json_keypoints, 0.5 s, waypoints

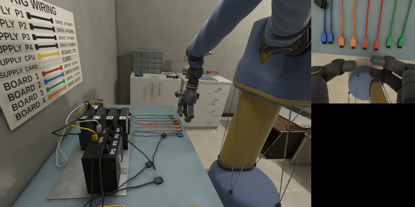R 113 -664 844, 1 -5 -100, -100 -5 0, 26, tips 0 -25 159, 15 24 160, -15 24 160. Base. Camera 787 -902 1231, -91 9 -41, 7 100 7
{"arm": {"points": [111.9, -657.9, 964.1, 135.8, -662.7, 844.4, 89.7, -665.2, 844.2], "thumb": [0.0, -25.0, 158.7], "index": [15.2, 23.6, 160.1], "middle": [-15.2, 23.7, 160.2]}, "base": [0.0, 0.0, 0.000]}

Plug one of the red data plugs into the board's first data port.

{"arm": {"points": [106.8, -652.6, 960.9, 131.4, -656.7, 841.2, 85.0, -661.0, 840.9], "thumb": [0.0, -25.7, 158.7], "index": [15.2, 24.3, 160.4], "middle": [-15.2, 24.2, 160.4]}, "base": [0.0, 0.0, 0.001]}
